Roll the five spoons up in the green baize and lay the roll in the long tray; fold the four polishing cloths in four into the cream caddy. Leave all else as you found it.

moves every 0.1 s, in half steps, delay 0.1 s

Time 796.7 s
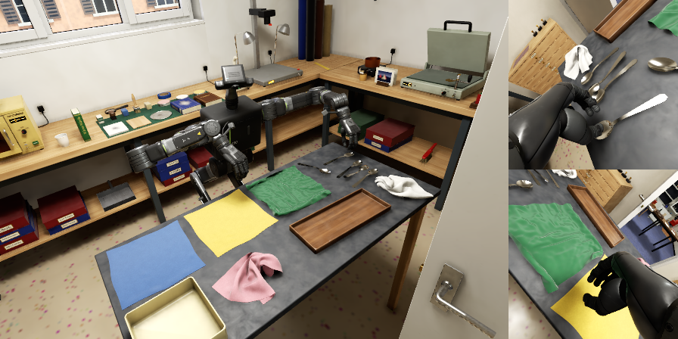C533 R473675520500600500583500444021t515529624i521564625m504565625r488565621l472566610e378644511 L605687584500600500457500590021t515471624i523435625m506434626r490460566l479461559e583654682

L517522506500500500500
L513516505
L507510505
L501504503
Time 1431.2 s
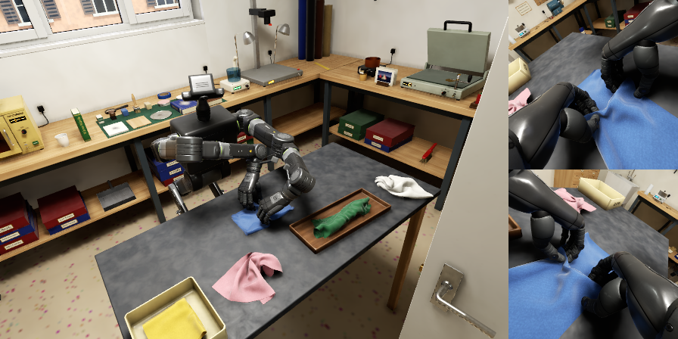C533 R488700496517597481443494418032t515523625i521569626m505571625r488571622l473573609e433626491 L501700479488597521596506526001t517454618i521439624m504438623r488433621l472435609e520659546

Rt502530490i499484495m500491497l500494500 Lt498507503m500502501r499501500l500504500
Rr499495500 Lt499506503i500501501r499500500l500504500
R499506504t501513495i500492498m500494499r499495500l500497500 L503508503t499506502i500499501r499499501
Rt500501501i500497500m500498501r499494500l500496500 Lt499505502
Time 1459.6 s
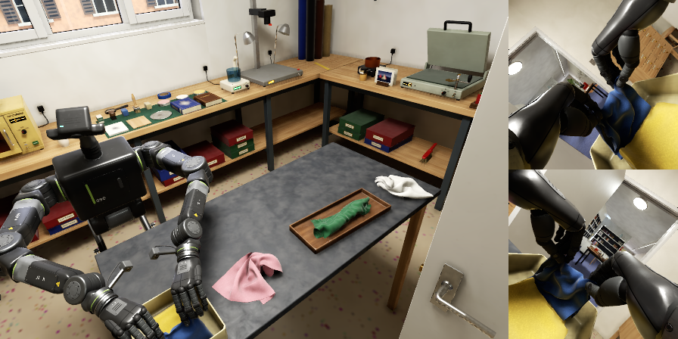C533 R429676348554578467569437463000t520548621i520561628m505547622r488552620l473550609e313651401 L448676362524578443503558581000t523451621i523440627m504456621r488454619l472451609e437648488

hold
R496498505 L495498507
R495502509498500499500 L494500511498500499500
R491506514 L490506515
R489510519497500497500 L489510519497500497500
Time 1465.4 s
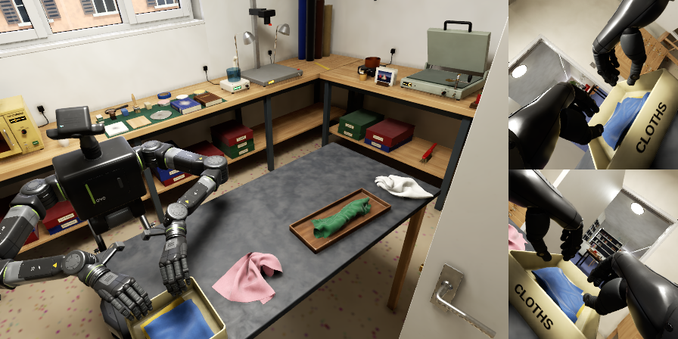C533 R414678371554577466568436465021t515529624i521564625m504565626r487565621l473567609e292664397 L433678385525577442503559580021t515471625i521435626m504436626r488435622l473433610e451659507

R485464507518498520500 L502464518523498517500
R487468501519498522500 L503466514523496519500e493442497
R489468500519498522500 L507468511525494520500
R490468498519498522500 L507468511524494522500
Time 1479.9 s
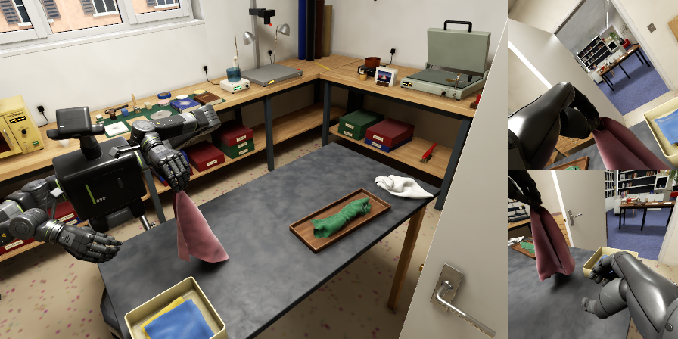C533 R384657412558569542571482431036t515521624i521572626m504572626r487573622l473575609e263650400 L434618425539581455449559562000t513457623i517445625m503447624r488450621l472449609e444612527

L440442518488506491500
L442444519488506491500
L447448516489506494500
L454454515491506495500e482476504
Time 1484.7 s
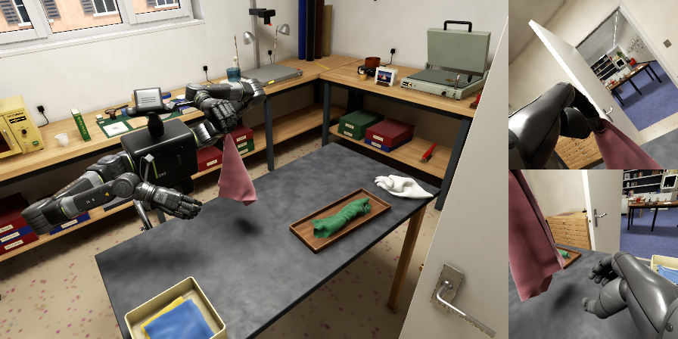C533 R438657452558569543571482432036t515521624i521572625m504572626r487573622l473575609e317651439 L470601469542571443458570557000t513457623i517445625m503447624r488450621l472449609e492604568

hold
hold
hold
hold
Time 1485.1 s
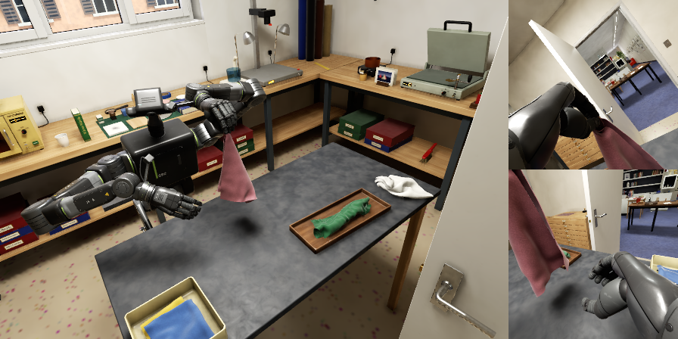C533 R438657452558569543571482432036t515521624i521572625m504572626r487573622l473575609e317651439 L470601469542571443458570557000t513457623i517445625m503447624r488450621l472449609e492604568

hold
hold
hold
hold
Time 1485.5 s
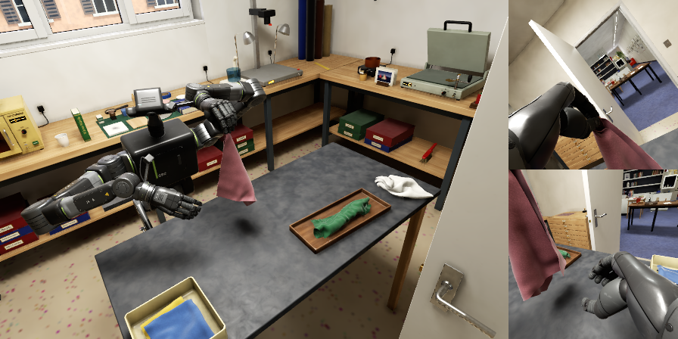C533 R438657452558569543571482432036t515521624i521572625m504572626r487573622l473575609e317651439 L470601469542571443458570557000t513457623i517445625m503447624r488450621l472449609e492604568

hold
hold
hold
hold
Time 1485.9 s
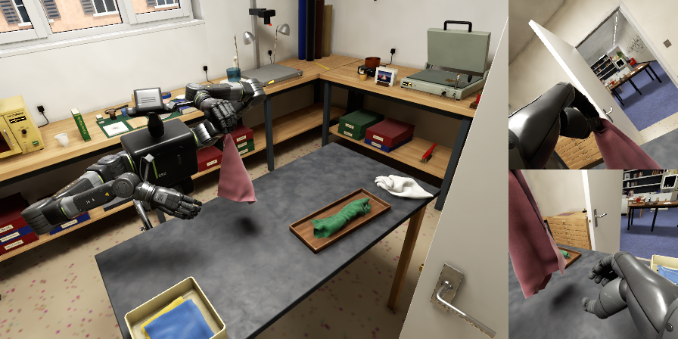C533 R438657452558569543571482432036t515521624i521572626m504572626r487573622l473575609e317651439 L470601469542571443458570557000t513457623i517445625m503447624r488450621l472449609e492604568

hold
hold
hold
hold
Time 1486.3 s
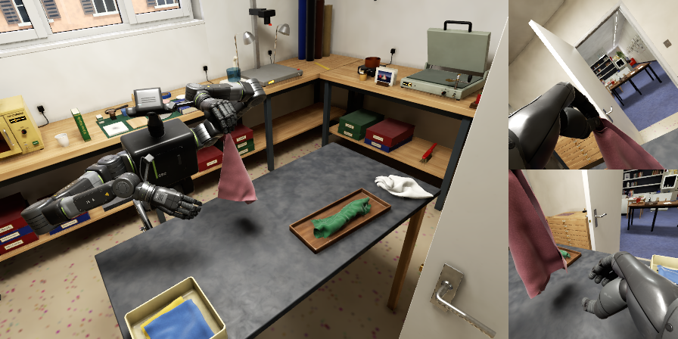C533 R438657452558569543571482432036t515521624i521572625m504572626r487573622l473575609e317651439 L470601469542571443458570557000t513457623i517445625m503447624r488450621l472449609e492604568

hold
hold
hold
hold
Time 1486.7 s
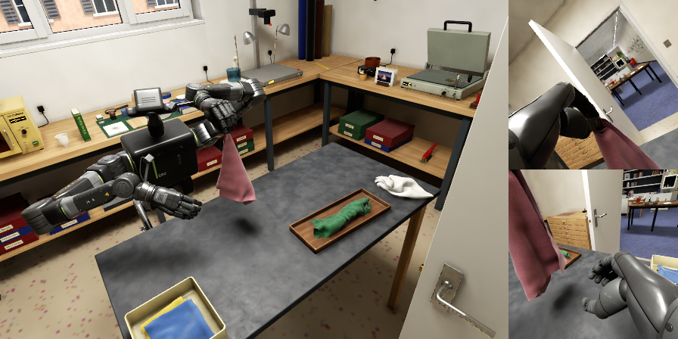C533 R438657452558569543571482432036t515521624i521572626m504572626r487573622l473575609e317651439 L470601469542571443458570557000t513457623i517445625m503447624r488450621l472449609e492604568

hold
hold
hold
hold
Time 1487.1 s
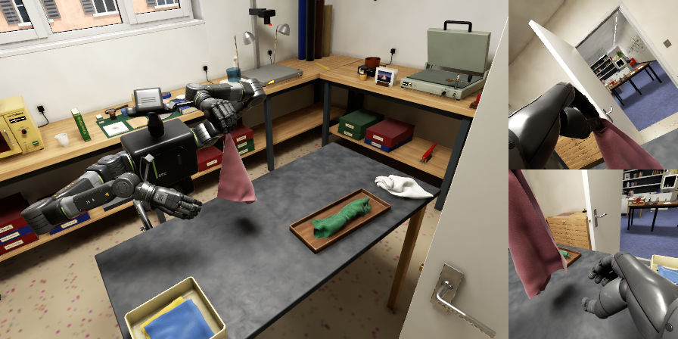C533 R438657452558569543571482432036t515521624i521572626m504572626r487573622l473575609e317651439 L470601469542571443458570557000t513457623i517445625m503447624r488450621l472449609e492604568

hold
hold
hold
hold
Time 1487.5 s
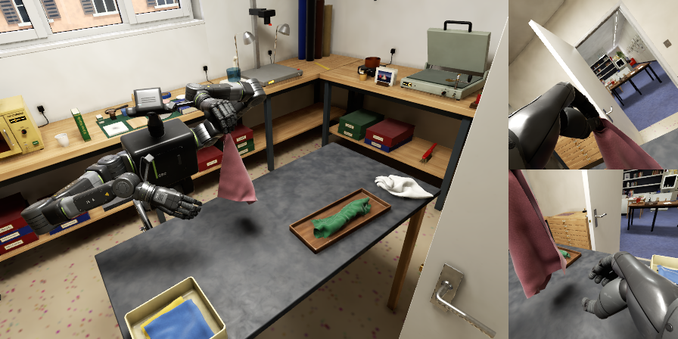C533 R438657452558569543571482432036t515521624i521572626m504572626r487573622l473575609e317651439 L470601469542571443458570557000t513457623i517445625m503447624r488450621l472449609e492604568

hold
hold
hold
hold
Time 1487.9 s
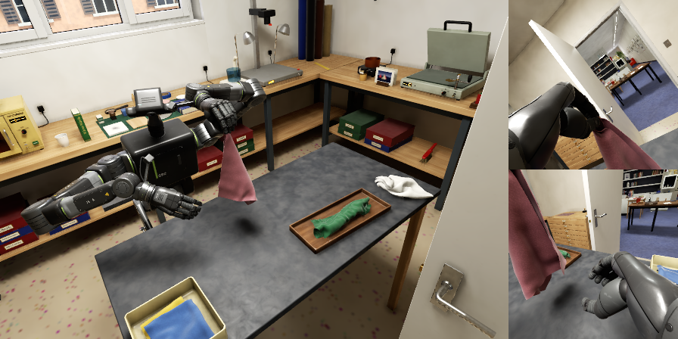C533 R438657452558569543571482432036t515521624i521572626m504572626r487573622l473575609e317651439 L470601469542571443458570557000t513457623i517445625m503447624r488450621l472449609e492604568

hold
hold
hold
hold
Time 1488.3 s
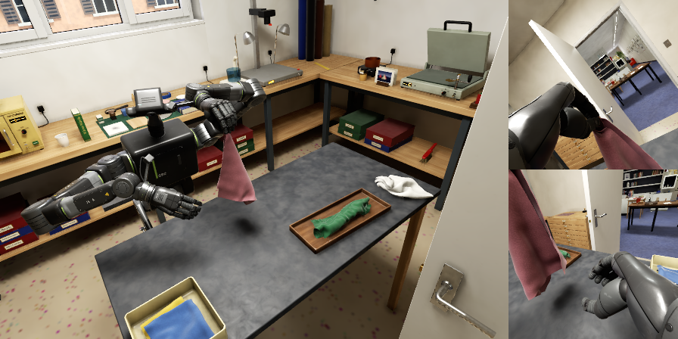C533 R438657452558569543571482432036t515521624i521572626m504572626r487573622l473575609e317651439 L470601469542571443458570557000t513457623i517445625m503447624r488450621l472449609e492604568

hold
hold
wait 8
R500498504503502499500t500498500i500502500m500502499r500502500l500502500
R502496505503506499500
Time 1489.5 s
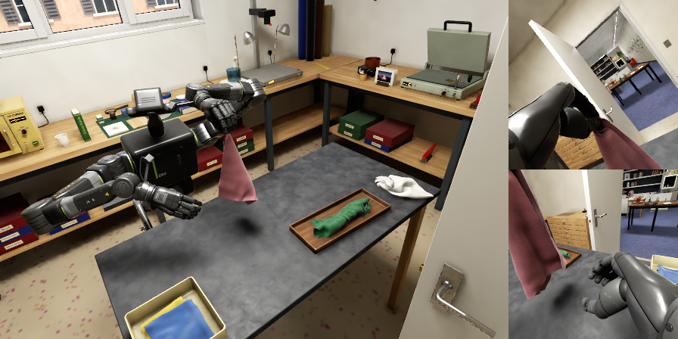C533 R438657452558569543571482432036t515521624i521572625m504572626r487573622l473575609e317651439 L470601469542571443458570557000t513457623i517445625m503447624r488450621l472449609e492604568

R505496508508514497500m500502500
R508496512510520495500
R511498515513526494500
R513496518514528492500
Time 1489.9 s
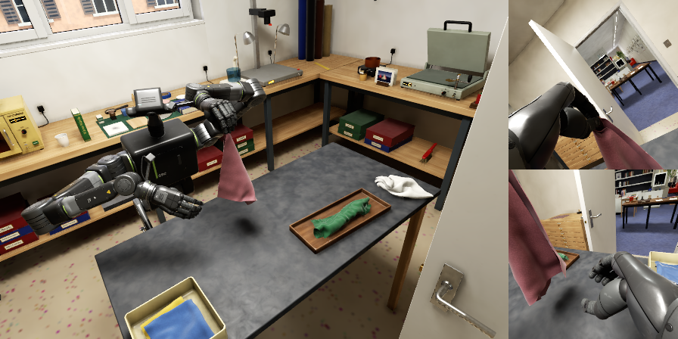C533 R439657453563566541565484425040t515520624i521574626m504575625r487575622l473576609e318651439 L470601469542571443458570557000t513457623i517445625m503447624r488450621l472449609e492604568

R513494518514530490500
R513494518514530490500
R514496518515532489500
R514496518513532488500
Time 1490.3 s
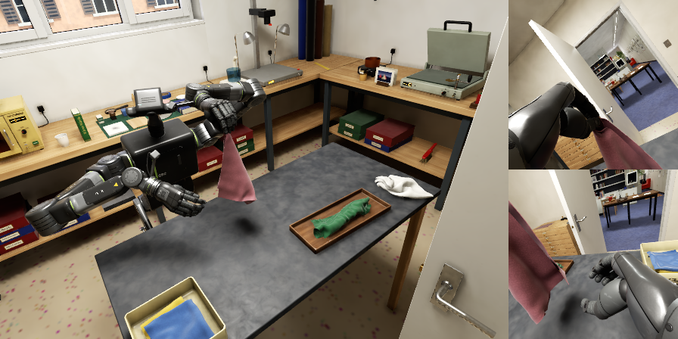C533 R442656455574559533548489413040t515520624i521574626m504575626r487575622l473577609e322651438 L470601469542571443458570557000t513457623i517445625m503447624r488450621l472449609e492604568

R514496518513532488500e546502492
R514496520511532487500e552502492
R514496520512532485500e560502495
R514496520512532485500
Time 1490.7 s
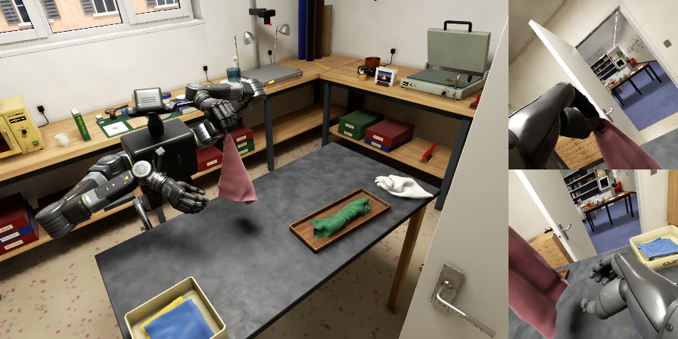C533 R446655458586548519524494403040t515520624i521574626m504575626r487575622l473577609e334653436 L470601469542571443458570557000t513457623i517445625m503447624r488450621l472449609e492604568

R513496518509528486500
R510496514507524488500
R507496511504518491500
R505496510502512494500
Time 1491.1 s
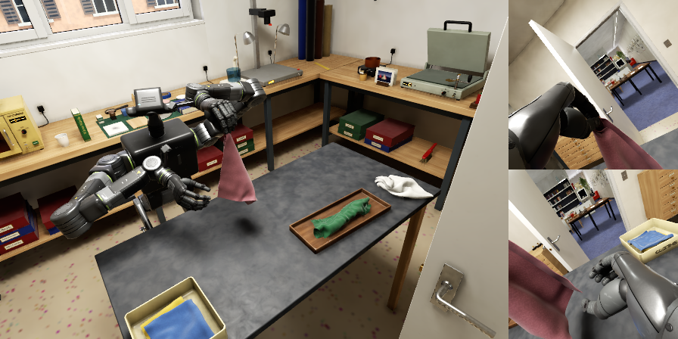C533 R449654460591540506508499400040t515520624i521574626m504575626r487575622l473577609e343653436 L470601469542571443458570557000t513457623i517445625m503447624r488450621l472449609e492604568

R502496507501506496500
hold
hold
R502500501
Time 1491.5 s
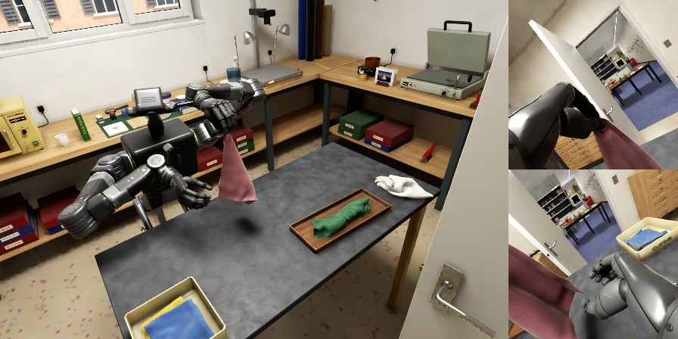C533 R449654461593537502502500400040t515520624i521574626m504575626r487575622l473577609e347654436 L470601469542571443458570557000t513457623i517445625m503447624r488450621l472449609e492604568

R506500500
R515500501
R520500503
R525502501
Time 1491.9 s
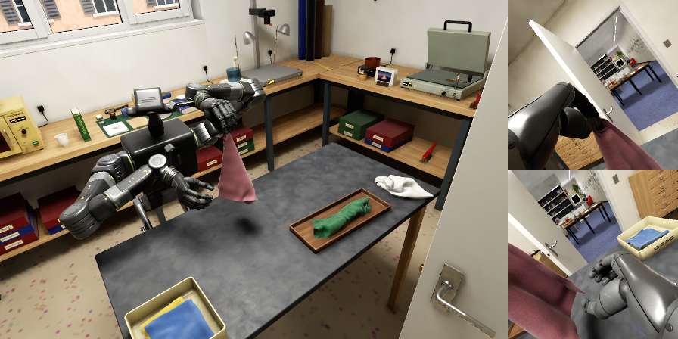C533 R452654461593537502502500400040t515520624i521574626m504575626r487575622l473577609e350654436 L470601469542571443458570557000t513457623i517445625m503447624r488450621l472449609e492604568

R530502501e525498503
R532502501
R532500501e530510505
R527500502e528524504
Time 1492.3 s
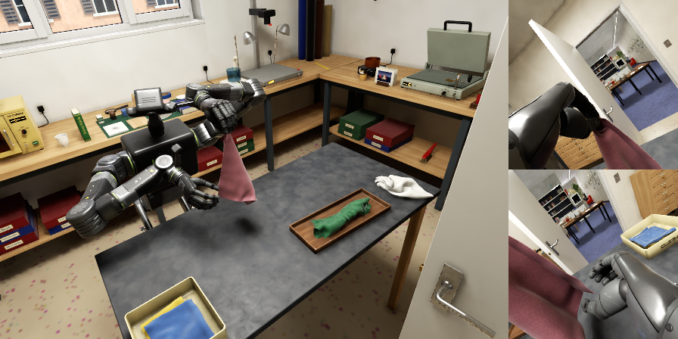C533 R457655461593537502502500400040t515520624i521574626m504575626r487575622l473577609e354654437 L470601469542571443458570557000t513457623i517445625m503447624r488450621l472449609e492604568

R523502502e526524505
R516500502e519514505
R510498502
hold
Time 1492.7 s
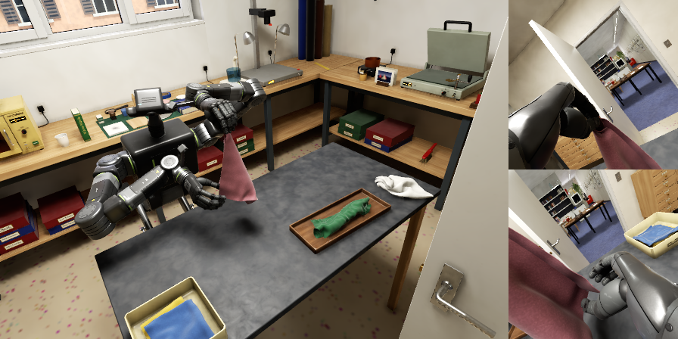C533 R462656461593537502502500400040t515520624i521574626m504575626r487575622l473577609e359658438 L470601469542571443458570557000t513457623i517445625m503447624r488450621l472449609e492604568

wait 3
Rt500503500i500497500m500497500r500497500l500498500
Rt500505500i500494500m500494500r500495500l500496500
Rr500495500l500496500
Rt500504500i500494500m500494500r500495500l500496500
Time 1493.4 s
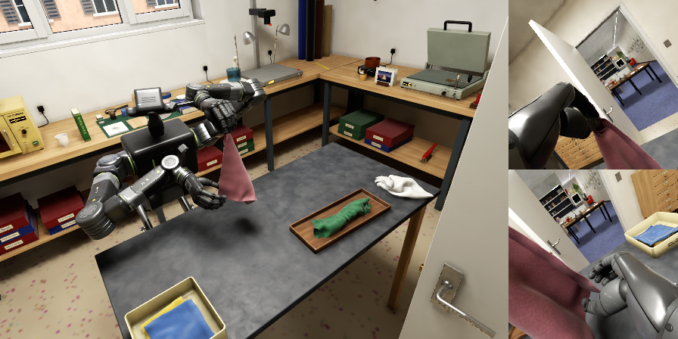C533 R462656461593537502502500400035t515522624i521572626m504572626r487572622l473575609e359658438 L470601469542571443458570557000t513457623i517445625m503447624r488450621l472449609e492604568

Rt500504500i500494500m500494500r500495500l500495500
Ri500494500m500494500r500495500l500495500
Rt500504500i500494500m500494500r500495500l500495500
Rt500504500i500494500m500494500r500495500l500495500
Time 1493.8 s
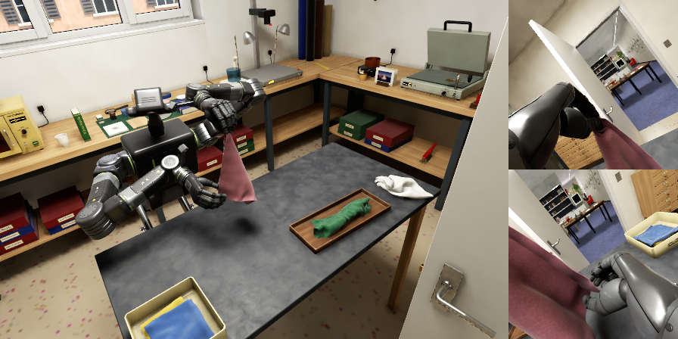C533 R462656461593537502502500400023t515526624i521564626m504565626r487566622l473569609e359658438 L470601469542571443458570557000t513457623i517445625m503447624r488450621l472449609e492604568

Rt500504500i500494500m500494500r500495500l500495500
Rt500504500i500494500m500494500r500495500l500495500
Rt500504500i500494500m500494500r500495500l500495500
Rt500504500i500494500m500494500r500495500l500495500
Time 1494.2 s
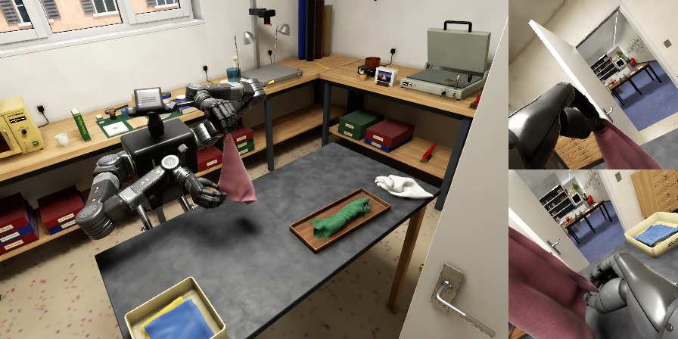C533 R462656461593537502502500400012t515531624i521557626m504558626r487560622l473563609e359658438 L470601469542571443458570557000t513457623i517445625m503447624r488450621l472449609e492604568

Rt500505500i500494499m500494499r500495500l500495500
Rt500505500i500493498m500494499r500495500l500495500
Rt500505500m500494500r500495500l500495500
Rt500505500r500495500l500495500
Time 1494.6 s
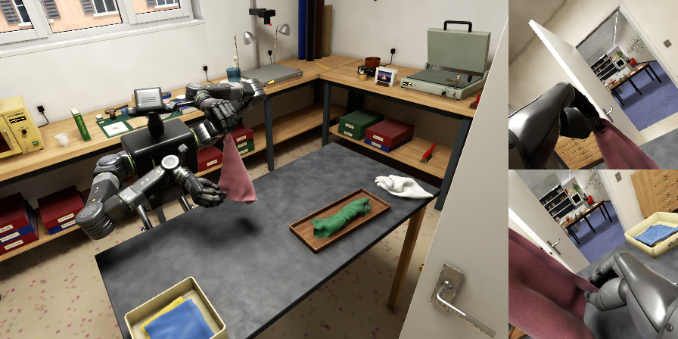C533 R462656461593537502502500400000t515536625i521550625m504549625r487553622l473556609e359658438 L470601469542571443458570557000t513457623i517445625m503447624r488450621l472449609e492604568

Rt500506500r500495500l500495500
Rt500507499r500496500l500495500
Ri500499500
Rt502517494i499492497m501495497
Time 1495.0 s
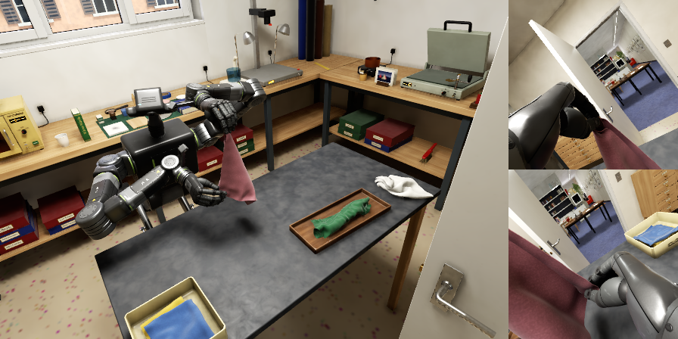C533 R462656461593537502502500400000t515538626i521551625m504548626r487548622l473550610e359658438 L470601469542571443458570557000t513457623i517445625m503447624r488450621l472449609e492604568

Rt503529487i498485494m501492495
Rt505538480i497480490m502489493
hold
Rt505535481
